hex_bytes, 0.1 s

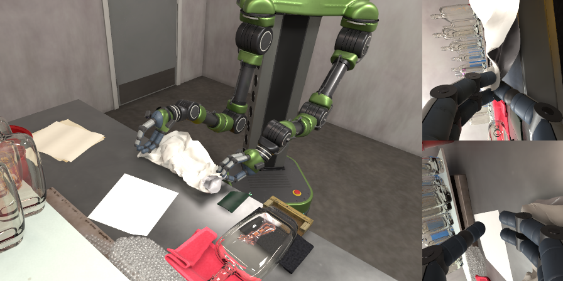R -190 584 836, -53 49 -69, 30 87 39, 16, tips 0 -17 145, 12 16 147, -12 16 147. L 82 609 748, -85 6 -52, 16 98 -15, 0, tips 0 9 145, 12 -4 146, -12 -2 147. Camera 1403, 4 55 84, 100 -7 0

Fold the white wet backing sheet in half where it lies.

80380E807800800800DF1800800800800800800800800800800800800800800800FFF800800800800800800800800800
